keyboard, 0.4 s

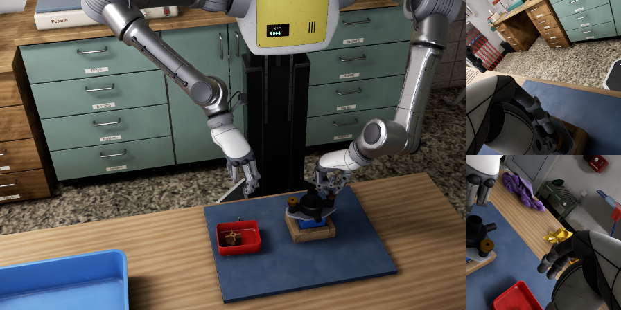R -6 861 1061, 0 100 0, 51 0 -86, 59, tips 12 13 134, 26 88 135, 7 89 135, -11 43 71. L 226 917 1081, 0 100 0, 92 0 -40, 6, tips 17 -40 134, 25 -61 135, 7 -62 135, -11 -44 69. Base. Camera 1061, -2 59 80, 100 3 0

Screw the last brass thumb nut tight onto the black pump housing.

L> a1 r6 z2 ring 0 1 2
